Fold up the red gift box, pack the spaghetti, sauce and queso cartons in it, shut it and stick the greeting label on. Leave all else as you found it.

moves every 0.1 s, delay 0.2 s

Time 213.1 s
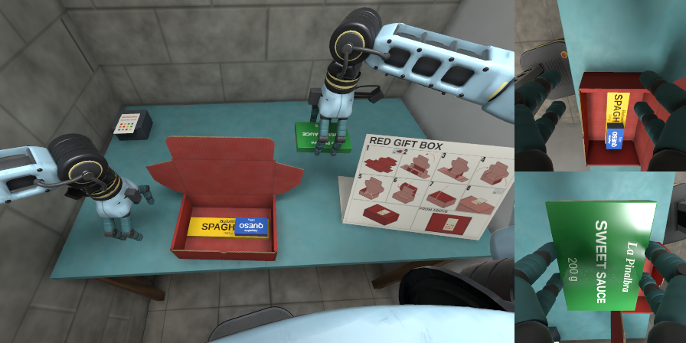C554 R543596341500600502497502400078t519454631i519548632m481548632r481454632e608546297 L430627306500600500503500600076t519546631i519454631m481454631r481546631e385542251 E485554

R468518448
R458525458
R451530468e467505530
R447532473e459506534
R445532477
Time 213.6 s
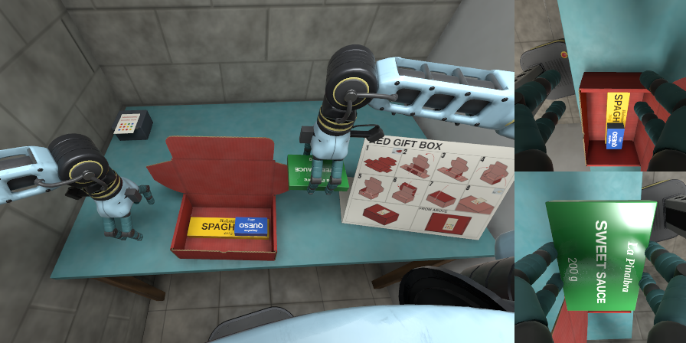C554 R534601321501600501497501400078t519454631i519548632m481548632r481454632e607548298 L430627306500600500503500600076t519546631i519454631m481454631r481546631e385542252 E485554

R444532479
R443532484
R442531489
R440529496
R440528501
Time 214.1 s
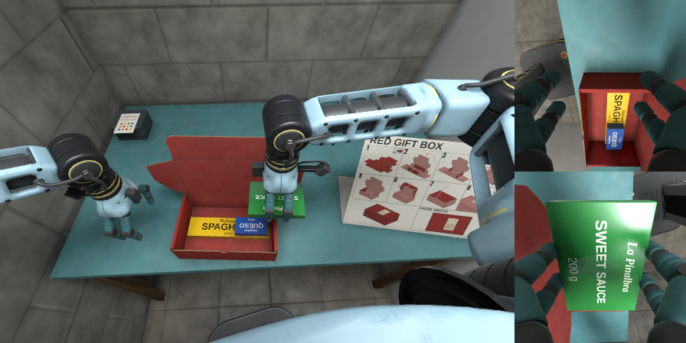C554 R512615312502600500497500400078t519454631i519548632m481548632r481454632e587552312 L431627306500600500503500600076t519546631i519454631m481454631r481546631e385542251 E485554

R439526506
R439525510
R440525512
R442527512
R451535510
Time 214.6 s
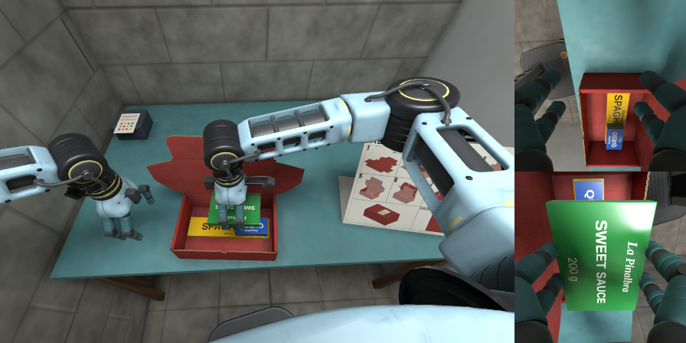C554 R487627313502600499497499400078t519454631i519548632m481548632r481454632e562559317 L431627306500600500503500600076t519546631i519454631m481454631r481546631e385542251 E485554

R462540508
R477532504
hold
hold
hold
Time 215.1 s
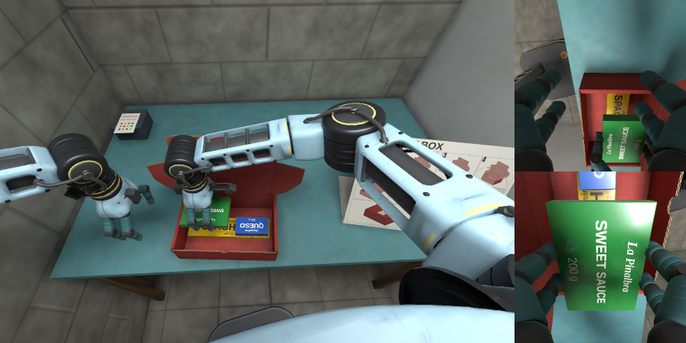C554 R468641317502600499497499400078t519454631i519548632m481548632r481454632e542567313 L431627306500600500503500600076t519546631i519454631m481454631r481546631e386542251 E485554

R502499500501500501500
hold
R501499499
hold
R501506499
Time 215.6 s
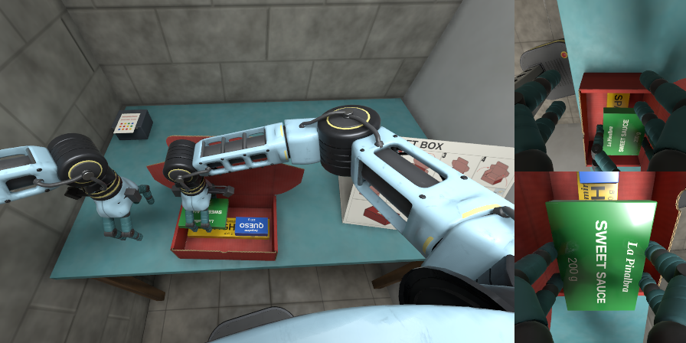C554 R467643318501600500497500400078t519454631i519548632m481548632r481454632e541568313 L431627306500600500503500600076t519546631i519454631m481454631r481546631e385542251 E485554

R501517499
R501528499
R501534500
R501536499
R502536499
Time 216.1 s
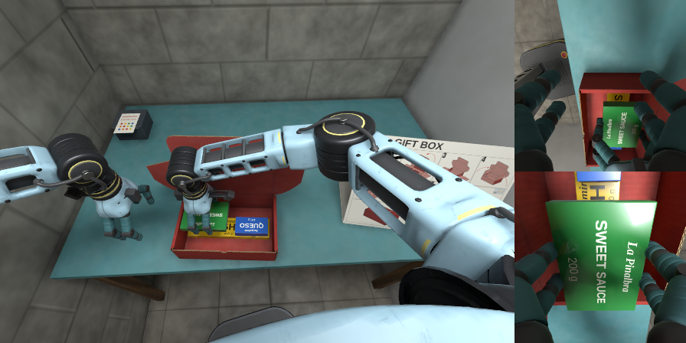C554 R467649318501600500497500400078t519454631i519548632m481548632r481454632e540570312 L431627306500600500503500600076t519546631i519454631m481454631r481546631e385542251 E485554

R502532499
R502525499
R502518499
R501515499
R501511499
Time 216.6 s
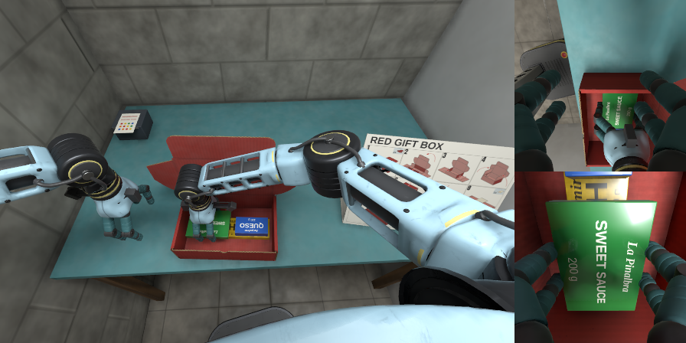C554 R467663318501600500497500400078t519454631i519548632m481548632r481454632e537577308 L431627306500600500503500600076t519546631i519454631m481454631r481546631e386542251 E485554

hold
hold
hold
hold
hold
R502499500
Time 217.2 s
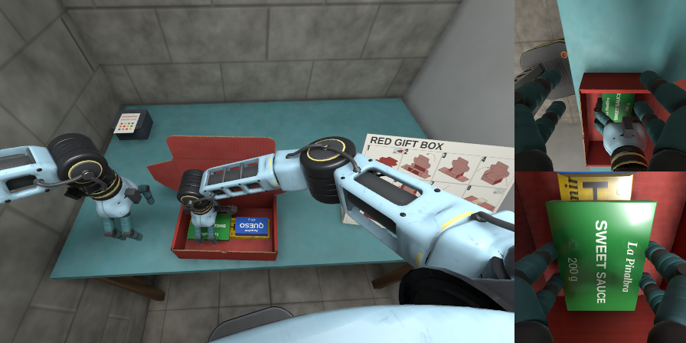C554 R467667318500600500497500400078t519454631i519548632m481548632r481454632e536580306 L431627306500600500503500600076t519546631i519454631m481454631r481546631e386542251 E485554

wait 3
Rt500519499i500469498m500469497r500530497
Rt500506500i500490500m500489500r500510500
Rt500499500i500501500m500501500r500499500
Rt500497500i500503500m500503500r500497500
Rt500495500i500505500m500505500r500495500
Rt500490500i500509500m500509500r500490500
Rt500492500i500507500m500506500r500492500
Ri500503500
hold
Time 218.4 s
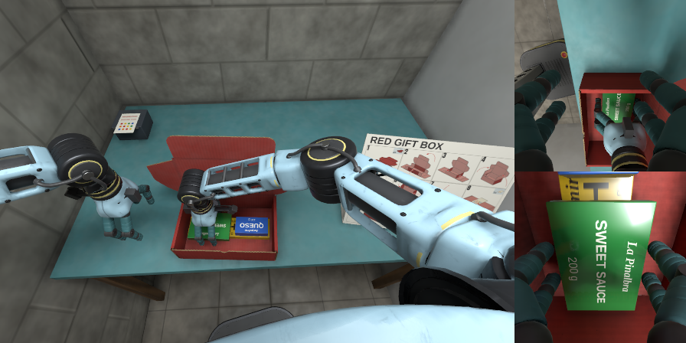C554 R467667318500600501497501400095t519445631i519556632m481556631r481445632e536579306 L431627306500600500503500600076t519546631i519454631m481454631r481546631e385542251 E485554

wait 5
R501496499 L500499499
R501478499 L495495496500498498500
R501456499 L489491492500496495500
R502439499e513468518 L484488489501495493500
R505433497e515464518 L482487488501494492500
R513435493 L482487488501494493500
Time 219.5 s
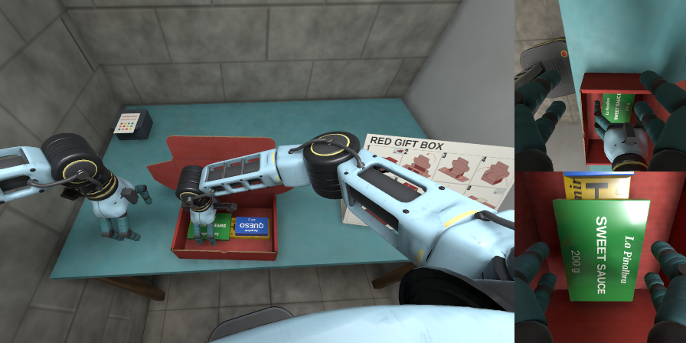C554 R467658318500600501497501400099t519442631i519558632m481557631r481442631e539574310 L428625305503600500500500600076t519546631i519454631m481454631r481546631e383542246 E485554

R524439489499499501500 L482487488500494493500
R538448488498497504500 L482487488500494493500
R550455489498494507500 L482487488500494492500
R558462491498492510500 L482486488501494493500
R562465492498490511500 L482486488501494493500
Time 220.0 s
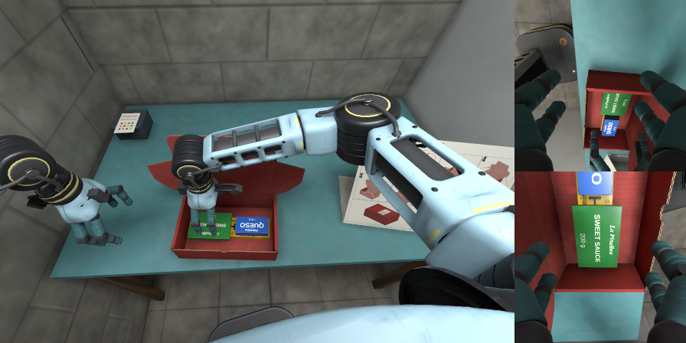C554 R473635315498600501498501400099t519442631i519558632m481557631r481442631e550563316 L422620301513599502492499600076t519546631i519454631m481454631r481546631e379544235 E485554

R563466493498489512500 L482487488501495493500
R563467493498489512500 L482487488500495492500
R562467493498489513500 L482488488500494492500
R559469494498490512500 L483488489500494493500
R543478495498492509500 L488491492
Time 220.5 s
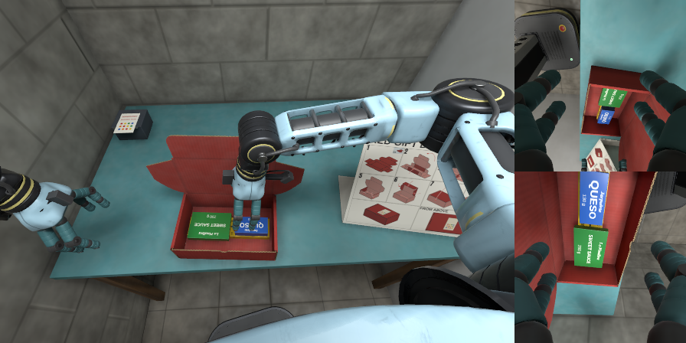C554 R497620313481598498512501401099t519442631i519558632m481557631r481442631e583556313 L413615296524597505484499599076t519546631i519454631m481454631r481546631e376546222 E485554

L494495496500498498500
hold
hold
hold
hold
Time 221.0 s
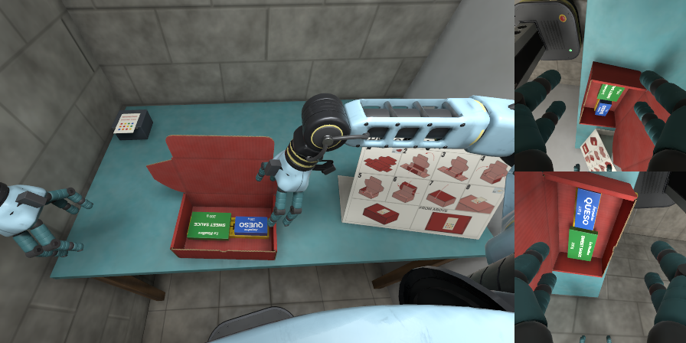C554 R512611311470595494521501402099t519442631i519558632m481557631r481442631e603554302 L408611294530595507478500598076t519546631i519454631m481454631r481546631e376548216 E485554

hold
R502499498
R502499498 L502499498
L501499498
R501500499
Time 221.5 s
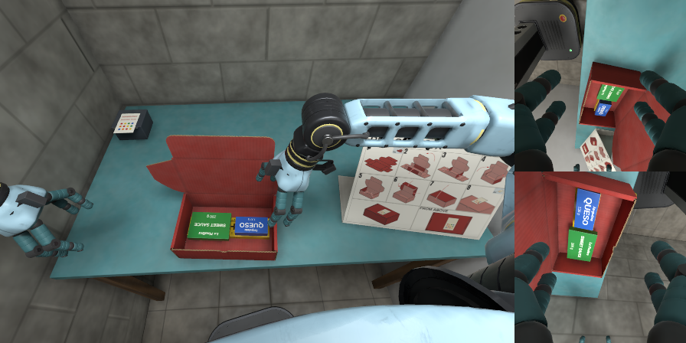C554 R512611311470595494521500402099t519442631i519558632m481557631r481442631e604554301 L408612294530595507478500598076t519546631i519454631m481454631r481546631e376548216 E485554

hold
hold
B499500495
B497501482
B495502463
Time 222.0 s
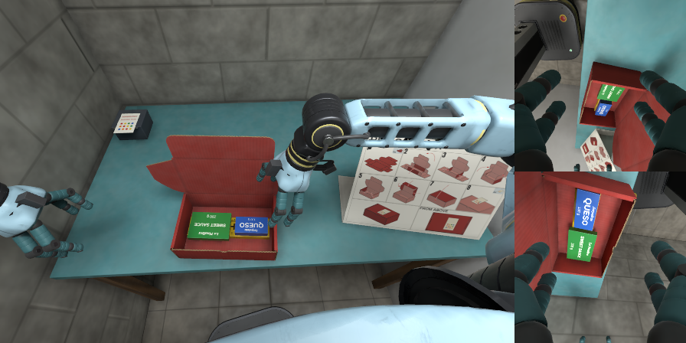C554 R512611311470595494521500402099t519442631i519558632m481557631r481442631e604554301 L409611293530595507478500598076t519546631i519454631m481454631r481546631e376548215 E485554

B493503447
B492504440
B492504441
B493503450
B496502465
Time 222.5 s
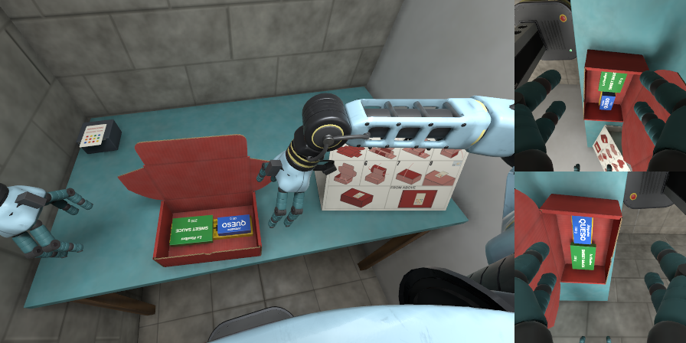C554 R512611311470595494521500402099t519442631i519558632m481557631r481442631e602554303 L409611293530595507478500598076t519546631i519454631m481454631r481546631e376548213 E485554

hold
hold
hold
hold
hold
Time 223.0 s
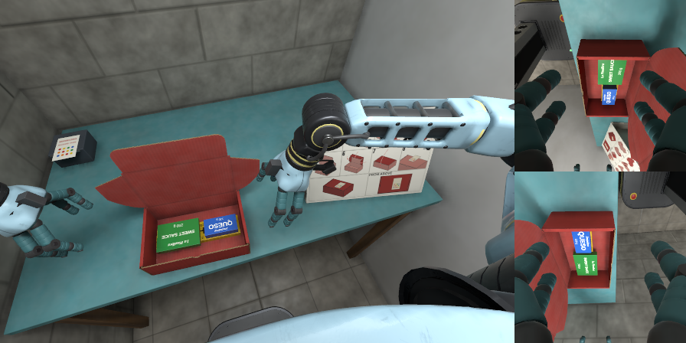C554 R512611311470595494521500402099t519442631i519558632m481557631r481442631e604554301 L409612293530595506478500598076t519546631i519454631m481454631r481546631e376548216 E485554

hold
hold
hold
E503500
E521499
